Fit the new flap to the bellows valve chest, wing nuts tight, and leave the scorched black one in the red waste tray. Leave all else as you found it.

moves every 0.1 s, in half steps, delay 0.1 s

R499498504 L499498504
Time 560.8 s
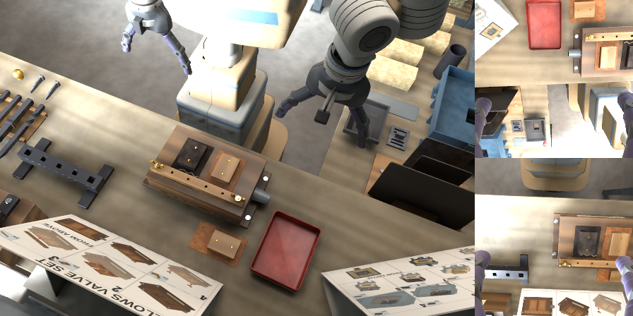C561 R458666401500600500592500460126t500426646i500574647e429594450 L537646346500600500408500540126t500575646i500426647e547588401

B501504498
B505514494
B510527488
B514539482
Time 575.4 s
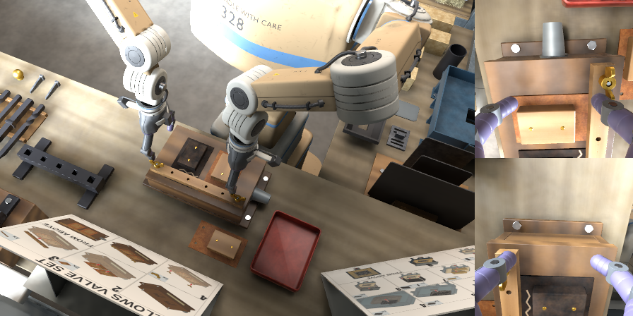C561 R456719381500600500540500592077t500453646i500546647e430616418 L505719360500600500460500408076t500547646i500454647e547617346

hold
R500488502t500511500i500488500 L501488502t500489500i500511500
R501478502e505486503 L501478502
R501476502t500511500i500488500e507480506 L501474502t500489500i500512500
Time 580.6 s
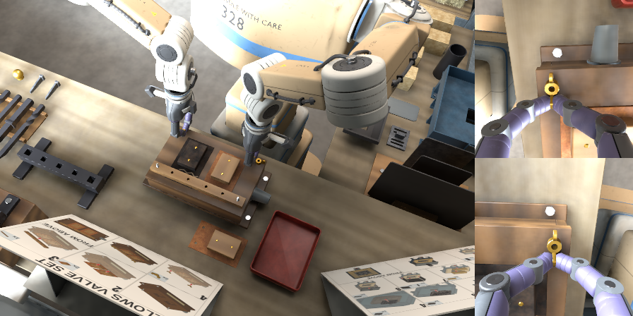C561 R469725393500600500540500592000t500493646i500507646e429624415 L513725374500600500461500408000t500505645i500491646e544620346

Rt500512494i500482491 L501498502t500489494i500518491
R501496502t500504498i500494497 L499498504t500496498i500506497
Rt500499500i500501500 Lt500501500i500499500
R500494502t500497500i500503500 L500494502t500503500i500497500
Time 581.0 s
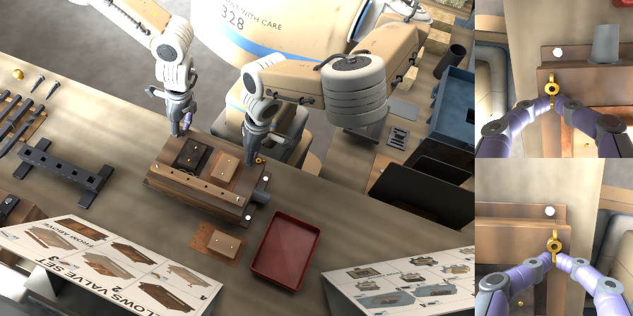C561 R469724393500600500540500592000t500492646i500508647e429624415 L513725374500600500461500408000t500506646i500491646e544620346

R500482502t500495500i500504500e503482505 L501482502t500505500i500495500
R500468500t500483500i500517500e502474509 L500468500t500519500i500483500
R496462489t500482500i500518500 L495462488t500520500i500483500
R492464471500500498500t500487500i500514500 L490464473t500515500i500488500
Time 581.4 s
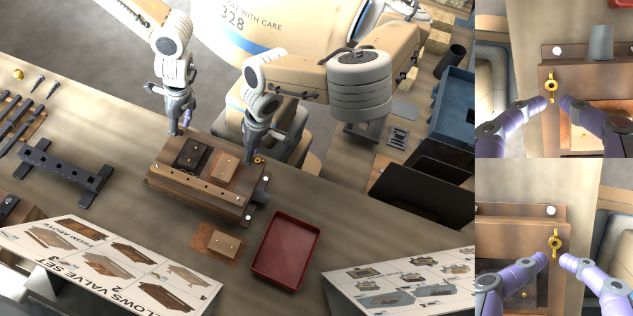C561 R469720393500600500540500592019t500481646i500517647e430621417 L513720374500600500461500408020t500518646i500481646e545618347

R500478440496500489500 L483478449501500504500
R513494413491500477500 L478494427504500509500t500501500
R531504388488500472500 L476502410504500511500e541512475
R544506377486500472500 L475502408504500511500e534512479
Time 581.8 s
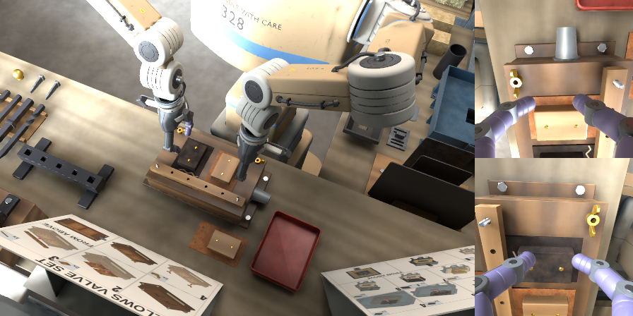C561 R470717378511599496540499592038t500473646i500527647e429621417 L508717361496600502461500408038t500528646i500473646e553616344

R544506393486500472500 L480502421503500513500e529514482
R535508424486500474500 L488506446504500511500e525518483
R520512460490500481500 L492512473502500509500
R507518489 L497518493
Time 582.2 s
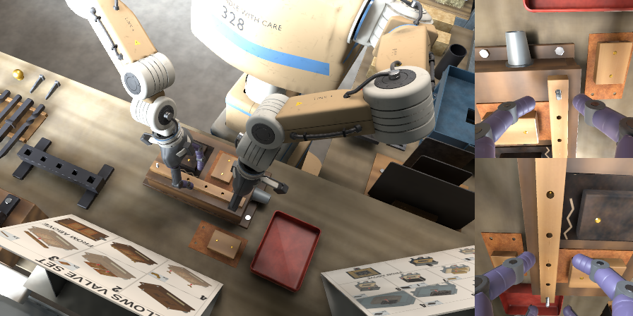C561 R478719357530595488540499592038t500473646i500527647e433630412 L504719345488599505461500408038t500528646i500473646e559619340

R501526502 L500524502
R499528504 L499528504
R500518502 L499518504
hold
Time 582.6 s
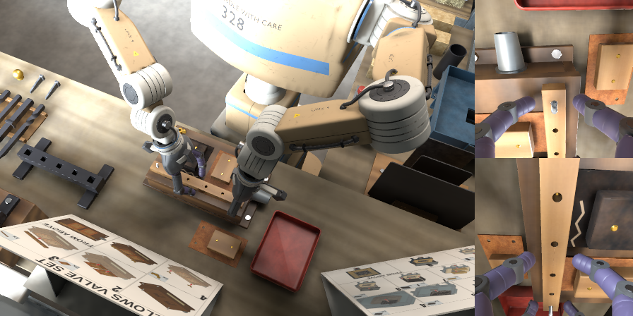C561 R478724356532594487540499592038t500473646i500527647e433635411 L504724345487599505461500408038t500528646i500473646e559623338

R501498504
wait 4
R499498504
hold
hold
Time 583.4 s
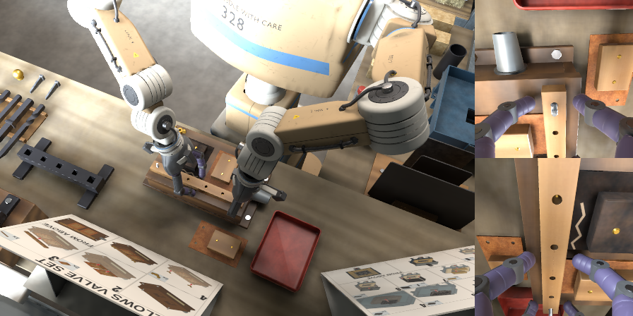C561 R479725356532594487540499592038t500473646i500527647e433635411 L504725345487599505461500408038t500528646i500473646e559624338

hold
Rt500505500i500495500 L500500502500502498500t500495500i500505500
R500498502
Rt500505500i500495500 Lt500495500
Rt500505500i500495500 L502498500t500495500i500505500
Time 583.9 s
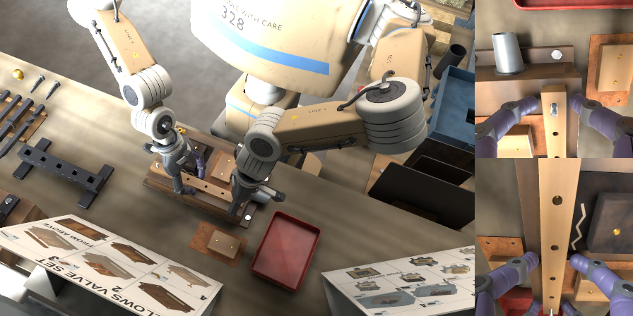C561 R478725356532594487540499592030t500477646i500523647e433636411 L504725345488599506460500408031t500524646i500477646e558624338

R501498504t500505500i500495500 Lt500495500i500504500
Rt500505500i500495500 Lt500495500i500504500
Rt500505500i500495500 Lt500495500i500505500
Rt500506498i500492497 Lt500499500i500501500
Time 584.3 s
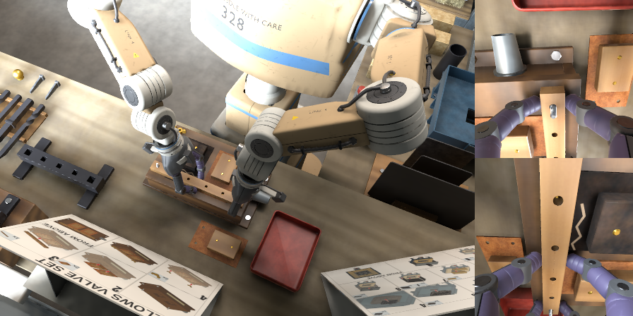C561 R479725356532594487540499592021t500481647i500519647e433636411 L504725345488599506460500408022t500518646i500480647e558624338

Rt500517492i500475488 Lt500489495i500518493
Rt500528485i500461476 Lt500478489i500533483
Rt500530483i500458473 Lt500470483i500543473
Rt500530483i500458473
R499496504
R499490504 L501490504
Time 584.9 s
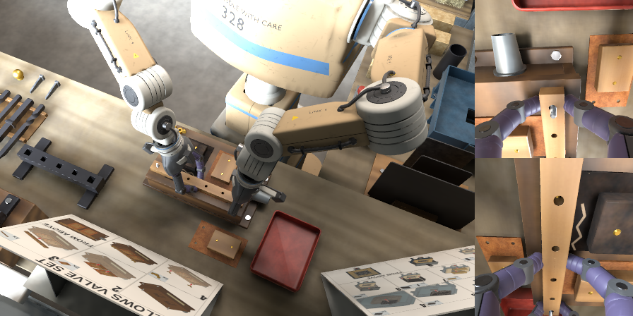C561 R479725356532594487540499592017t500484645i500517646e433636411 L504725345488599506460500408017t500516645i500482646e558624338

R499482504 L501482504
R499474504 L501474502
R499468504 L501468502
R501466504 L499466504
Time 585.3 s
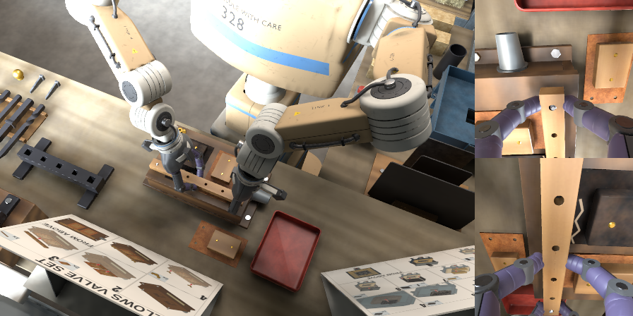C561 R478721356532594487540499592017t500484645i500517646e433634412 L504721345488599506460500408017t500516645i500482646e559622338

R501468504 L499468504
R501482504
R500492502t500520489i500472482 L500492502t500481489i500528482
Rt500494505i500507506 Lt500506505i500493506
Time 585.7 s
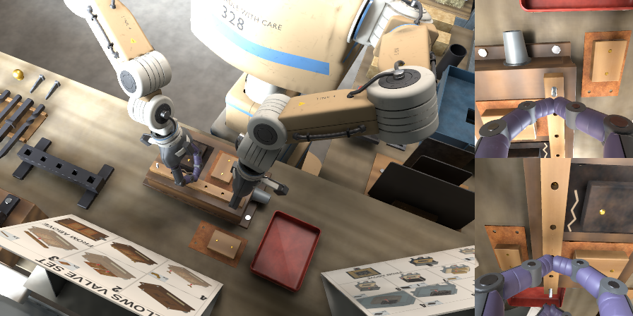C561 R479716356532594487540499592000t500494641i500504640e432630413 L504717345488599506460500408000t500506641i500496640e560618339

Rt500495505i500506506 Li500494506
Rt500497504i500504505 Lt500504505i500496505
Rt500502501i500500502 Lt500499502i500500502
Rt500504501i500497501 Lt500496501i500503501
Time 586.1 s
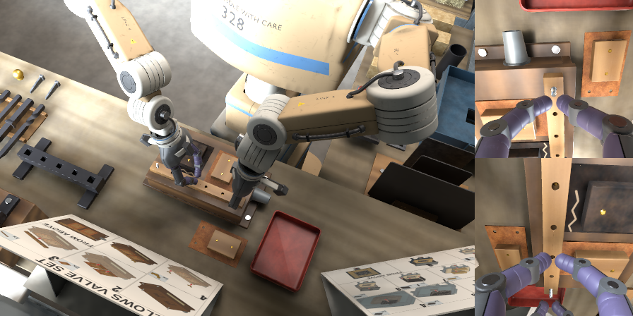C561 R478717356532594487540499592003t500490646i500509646e432630412 L504717345488599506460500408004t500511646i500491646e560619339

Rt500495500i500506500 Lt500505500i500495500
R497498503t500482500i500518500 L501498502t500518500i500482500
Rt500481500i500519500 Lt500519500i500481500
R497500505 L501500502
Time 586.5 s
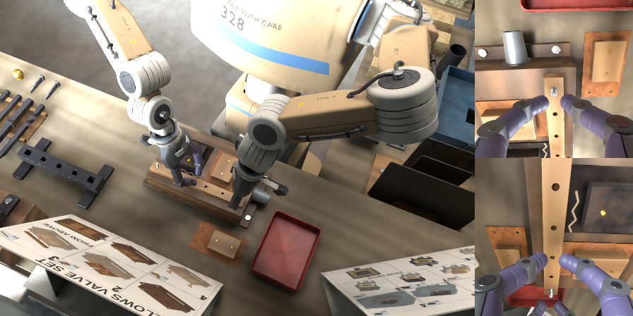C561 R478717356532594487540499592019t500481646i500517647e432630413 L504717345488599506460500408020t500519647i500483647e560619339

R495502505 L501500502
R495502503 L501502502
R497504503 L501504502
R499504504 L502504500
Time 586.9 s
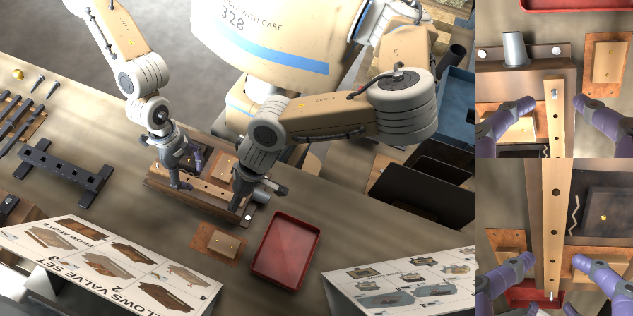C561 R477717356532594487540499592038t500472646i500527647e432631413 L504718345488599506460500408038t500528646i500473647e560619339

R499506504 L501504502
R499506504 L501506502
R499506504498500501500 L501506502
R500506502 L501506502
